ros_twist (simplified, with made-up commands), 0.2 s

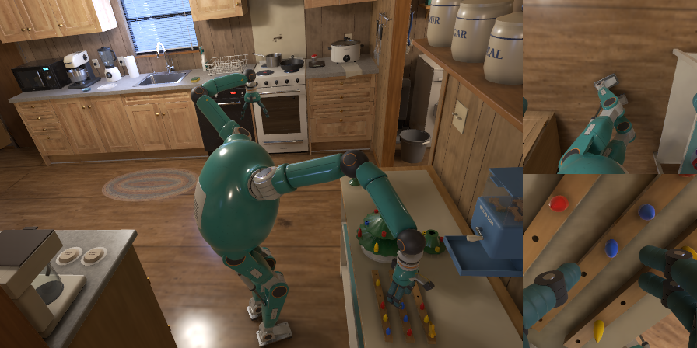R 308 -703 71, 0 0 -100, -94 -33 0, 45, tips 0 -32 145, 12 30 147, -12 30 146. L 237 525 270, 0 0 -100, 89 -46 0, 126, tips 0 75 145, 12 -74 147, -12 -74 147. Base. Camera -233 -1244 1000, 22 82 -53, 94 -32 -12

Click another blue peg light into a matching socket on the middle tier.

right_twist: {linear: {x: 0.000, y: -0.001, z: -0.037}, angular: {x: 0.00, y: 0.00, z: 0.00}}
right_gripper: {position: 0.039}
right_thumb: {thumb_x: 0.000, thumb_y: 0.021, thumb_z: 0.000}
right_index: {index_x: 0.000, index_y: -0.021, index_z: 0.000}
right_middle: {middle_x: 0.000, middle_y: -0.021, middle_z: 0.000}
left_twist: {linear: {x: 0.000, y: 0.000, z: 0.000}, angular: {x: 0.00, y: 0.00, z: 0.00}}
left_gripper: {position: 0.126}
left_thumb: {thumb_x: 0.000, thumb_y: 0.000, thumb_z: 0.000}
left_index: {index_x: 0.000, index_y: 0.000, index_z: 0.000}
left_middle: {middle_x: 0.000, middle_y: 0.000, middle_z: 0.000}
cmd_vel: {linear: {x: 0.000, y: 0.000}, angular: {z: 0.00}}
